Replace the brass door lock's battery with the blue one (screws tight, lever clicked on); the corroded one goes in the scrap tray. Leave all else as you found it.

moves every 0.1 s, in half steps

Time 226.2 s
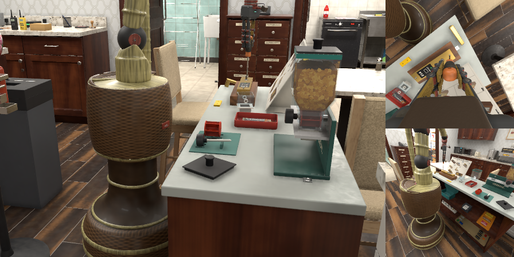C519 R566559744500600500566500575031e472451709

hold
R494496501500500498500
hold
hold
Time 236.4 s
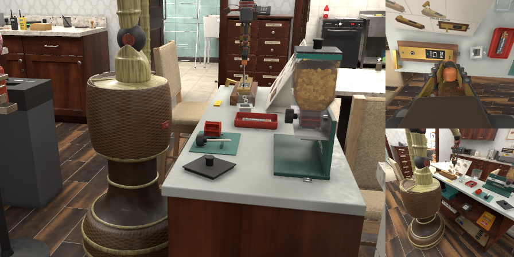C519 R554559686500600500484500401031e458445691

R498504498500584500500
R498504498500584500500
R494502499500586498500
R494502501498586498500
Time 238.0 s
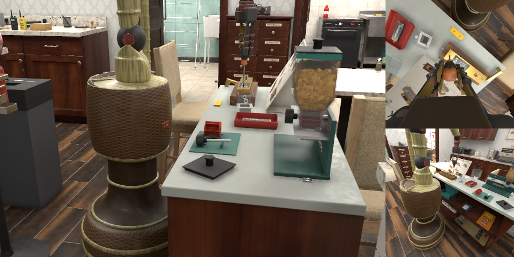C519 R554560686501600500458500591031e458446692

hold
hold
R496490499
R494486499500492498500
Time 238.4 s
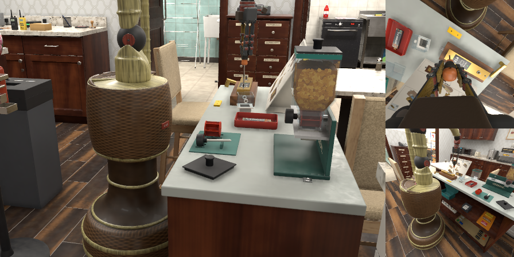C519 R554559686500600500463500593031e458446692

R496486499500452500500
R494492499500410500500
R496496499500390500500
R496498499500388500500
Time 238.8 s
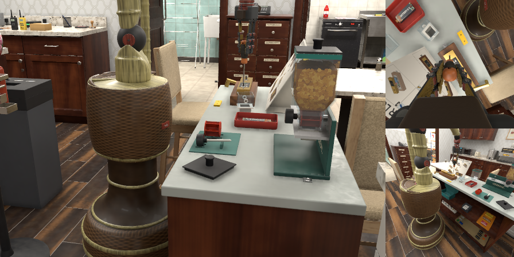C519 R554558686500600500418500558031e457445692

R496496499500388500500
R496496499500386500500
R496496499500386500500
R498496496500386500500
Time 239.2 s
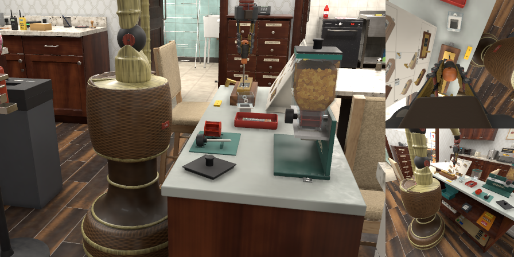C519 R553558686500600500403500476031e457445692

R498496496500386500500
R498496500498388500500
R496496500498388498500
R498496498500386500500
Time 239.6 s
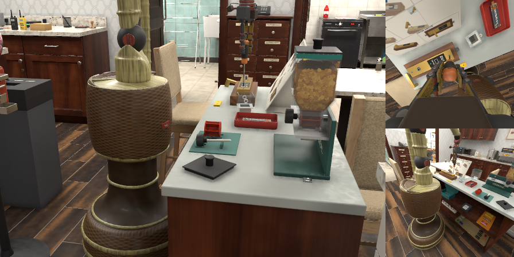C519 R554558686500600499455500411031e457445692

R498496496500386500500
R500498496500386500500
R500498498500386500500
R500496498500386500500
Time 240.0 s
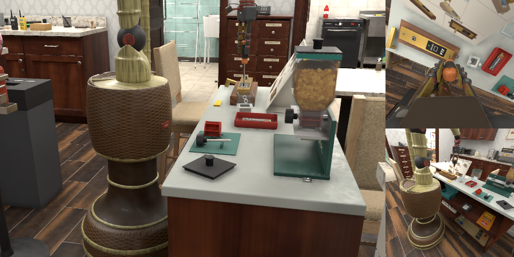C519 R554558686500600500539500408031e457445691

R498496502498386500500
R496496502498386498500
R496496500500386498500
R498494500500388500500
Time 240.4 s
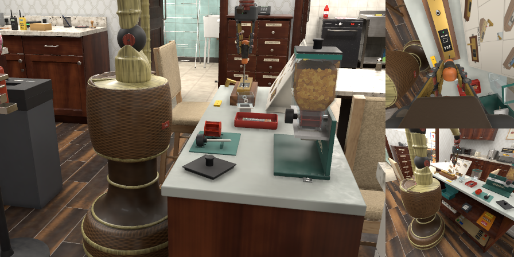C519 R554558686501600500596499471031e457445692

R498496498500388500500
R498498498500394500500
R498496500500434500500
R498496500500476500500
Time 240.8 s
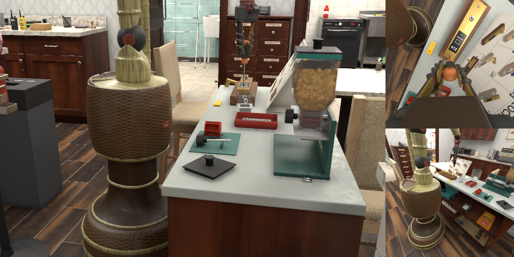C519 R554558686500600500592500540031e457445691

hold
hold
R498504498
R498512498500508500500
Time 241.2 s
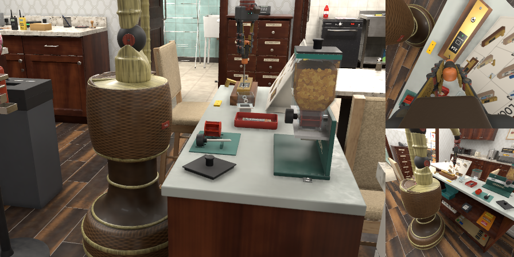C519 R554559686500600500591500542031e458445691

R498510498500548500500
R498504498500592500500
R498504498500610500500
R498504498500614500500
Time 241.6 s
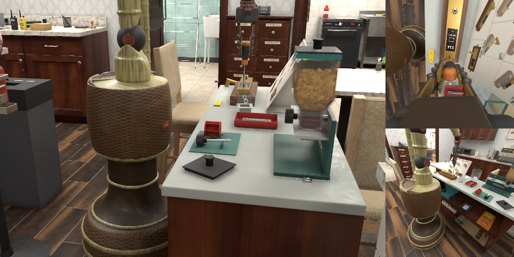C519 R554560686500600500599500487031e459446691

R494504499500616498500
R494504499500616498500
R494504499500614498500
R498504498500614500500
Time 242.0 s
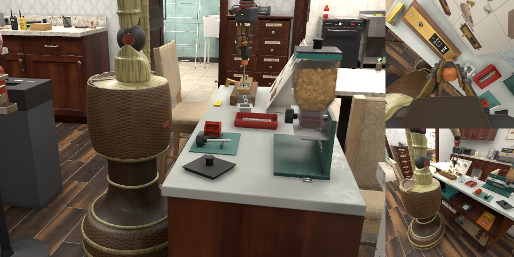C519 R554560686500600500554500416031e458446691

R498504498500616500500
R494504499500616498500
R494504499500616498500
R494504499500616498500
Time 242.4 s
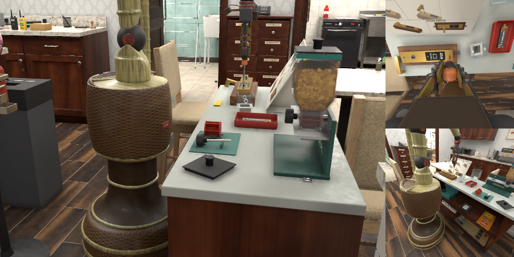C519 R554560686500600500471500404031e458445691

R496504499500614500500
R496504499500614500500
R496504499500616500500
R498504502498616500500
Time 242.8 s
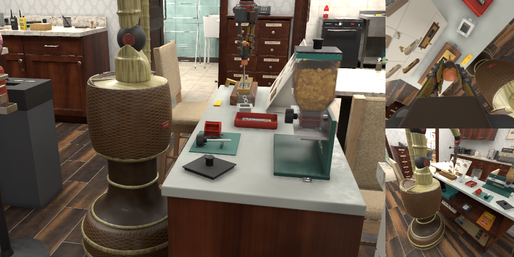C519 R554560686500600501408500460031e458445691

R498504502498616500500
R498504498500614500500
R496504500500614498500
R494504501500616498500
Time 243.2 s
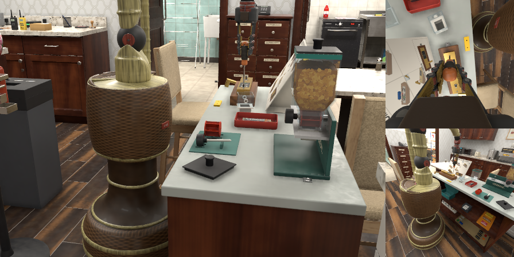C519 R554560686500600500410500544031e458446691

R498504498500616500500
R498504500500608500500
R498504498500566500500
R498504498500524500500
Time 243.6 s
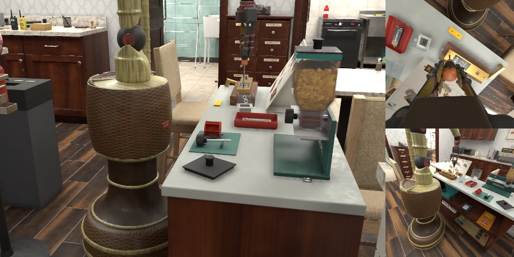C519 R554560686500600500461500592031e458446691

hold
hold
R496494500
R494488499500492498500
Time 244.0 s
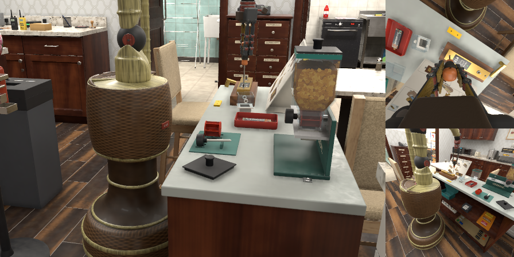C519 R554560686500600500463500593031e459446691

R494486499500452498500
R496490499500410500500
R494494503498390500500
R496496499500386500500
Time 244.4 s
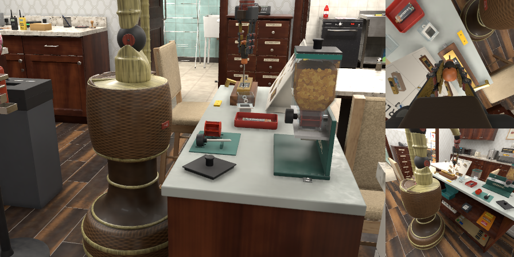C519 R554558686500600500419500558031e457445692

R496496499500386500500
R496496499500388500500
R498496496500388500500
R498496496500386500500
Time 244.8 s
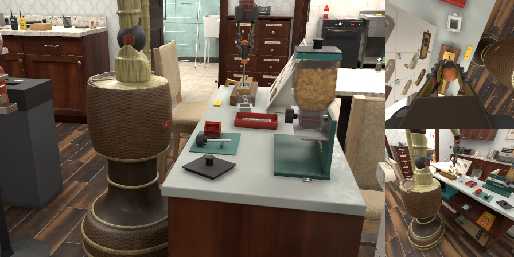C519 R554558686500600500403500476031e457445692

R498498496500386500500
R498496500498386500500
R498496500498386500500
R498496498500386500500
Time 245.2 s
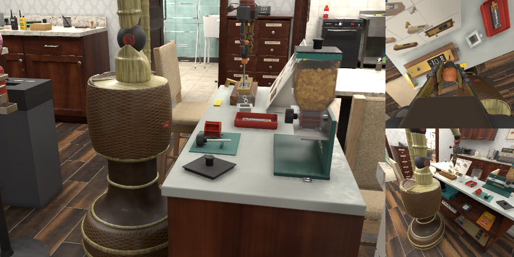C519 R554558686500600499456499410031e457445692

R498496496500386500500
R498496496500388500500
R500496498500388500500
R500496498500386500500
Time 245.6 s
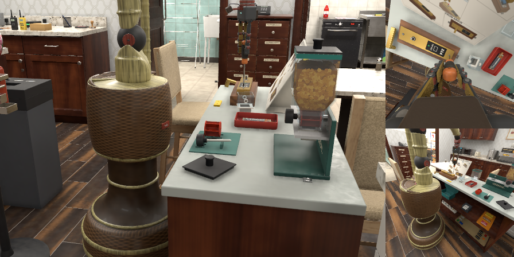C519 R554558686500600500539500408031e458445691

R500496498500386500500
R496496500500386498500
R496496500500386498500
R498496502498386500500
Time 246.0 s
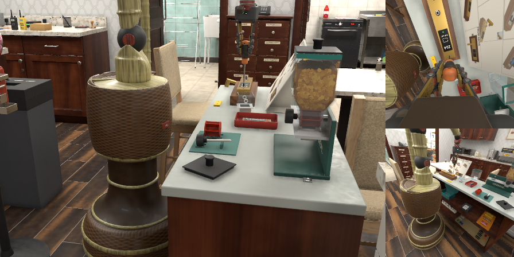C519 R554558686500600500596500470031e457445691

R500496502498386500500
R500498500500394500500
R498506500500434500500
R496512500500486500500
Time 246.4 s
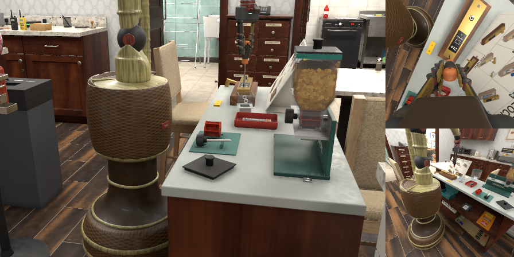C519 R555559686500600499592500540031e458445692

R496508497502546500500
R498504496502590500500
R496504499500610500500
R496504499500616500500
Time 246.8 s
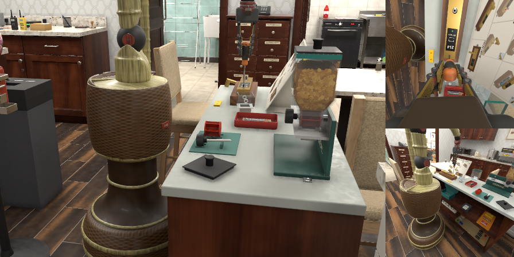C519 R554560686500600500599500487031e459446691

R494504501500616498500
R494504501500616498500
R494504497502616498500
R498504496502616500500
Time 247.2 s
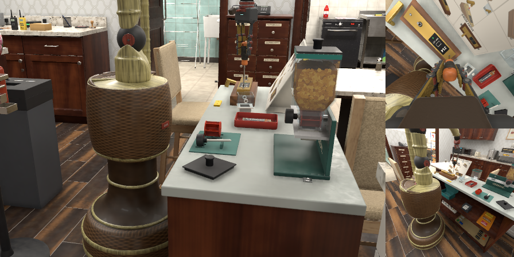C519 R554560686500600500554499416031e458445691

R498504496502616500500
R496504500500616498500
R496504499500616498500
R494504501500616498500
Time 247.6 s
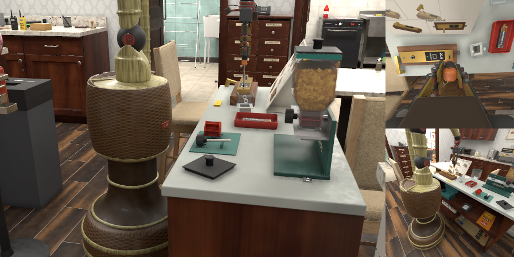C519 R554560686500600500471500404031e458446691

R494504501500616498500
R494504501500616498500
R498504500500616500500
R498504500500616500500
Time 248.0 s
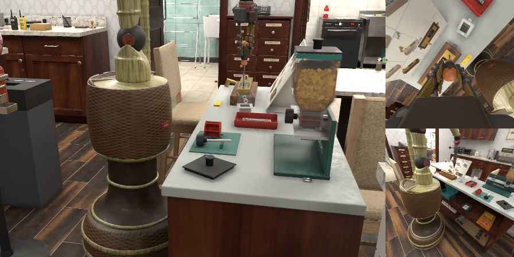C519 R553560686500600500408500461031e458445691

R500504500500616500500
R496504500500616498500
R496504499500616498500
R496504499500616498500
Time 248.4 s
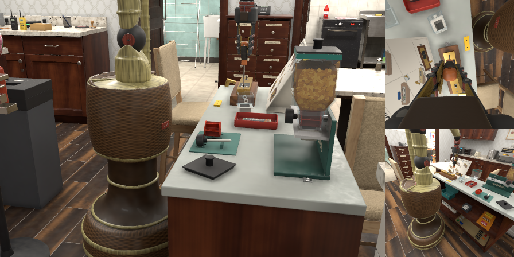C519 R554560686500600500410500545031e458445691

R500504498500616500500
R500504502498608500500
R500504500498568500500
hold
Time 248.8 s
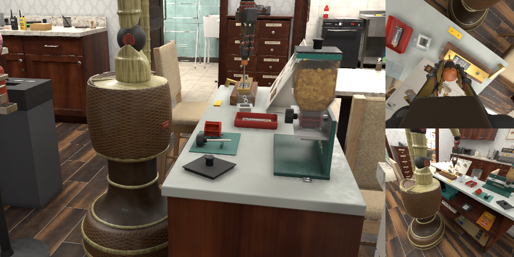C519 R554560687500600500462500592031e459446692

hold
R496504499
hold
R496496500
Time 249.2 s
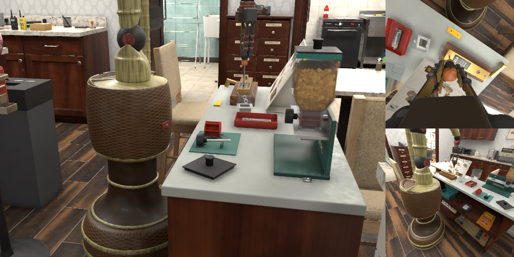C519 R554560687500600500463500593031e459446692

R496488499500494498500
R494486499500454498500
R496488499500410500500
R494494501498390500500
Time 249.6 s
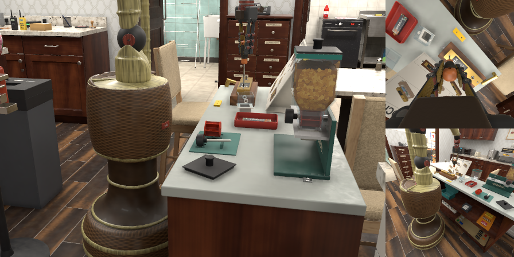C519 R554558686501600500433500574031e457445692

R494498501498386500500
R494496497500386500500
R498496496500386502500
R496496497500388500500
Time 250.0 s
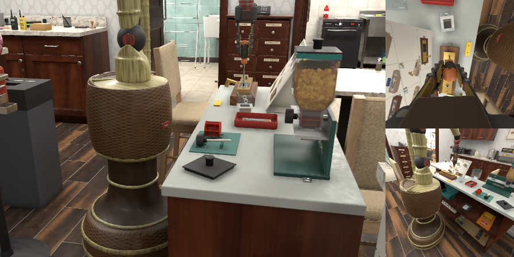C519 R553558686500600500400500497031e457445692

R498498496500388500500
R498496496500386500500
R498496498498386500500
R498496498498386500500
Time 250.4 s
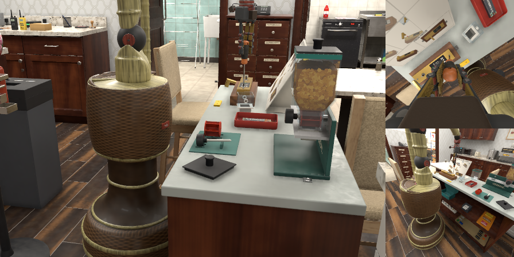C519 R554558686500600500437500422031e457445692

R498496496500386500500
R500496496500386500500
R500496496500386500500
R500496498500386500500
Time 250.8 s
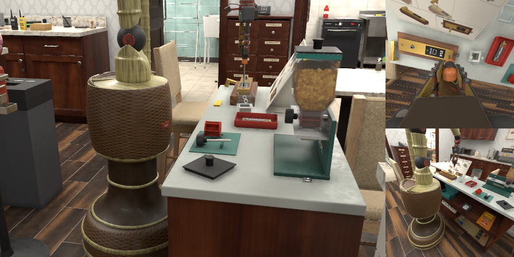C519 R554558685500600500519500402031e457445691

R500496498500388500500
R498496502498388498500
R498496500500386498500
R500496500500386500500
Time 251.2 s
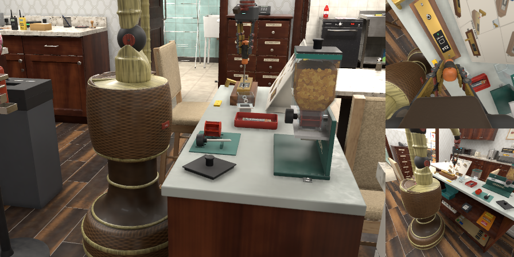C519 R554558686500600500587500450031e457445691

R500496500500386500500
R500498504498386500500
R498498500500394500500
R498504500500434500500
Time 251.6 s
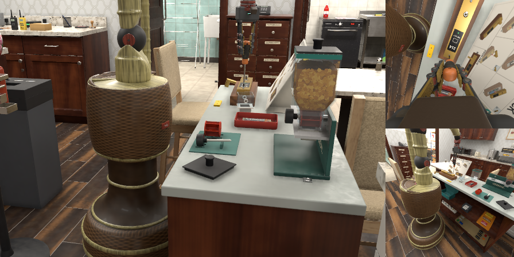C519 R555559686500600500595500532031e458445691

R496510500500486498500
R494510499500544498500
R496504499500590498500
R497504494502612500500
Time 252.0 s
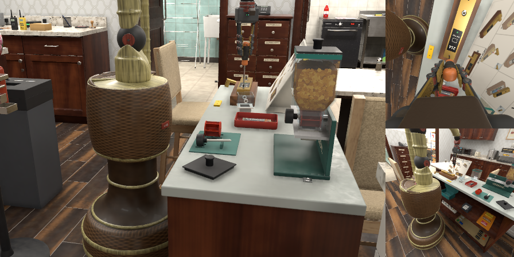C519 R554560686501600499600499508031e458446691

R498504496502616500500
R498504498500616500500
R494504499500616498500
R494504499500616498500
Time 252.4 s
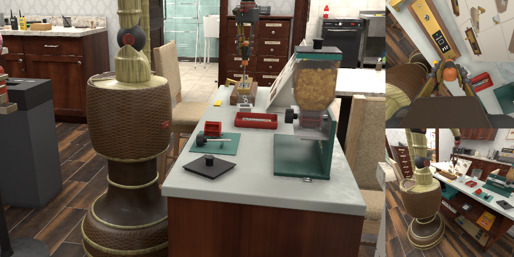C519 R554560686500600500571500429031e459446691

R496504499500616498500
R496504500500616498500
R496504499500616498500
R494504499500616498500
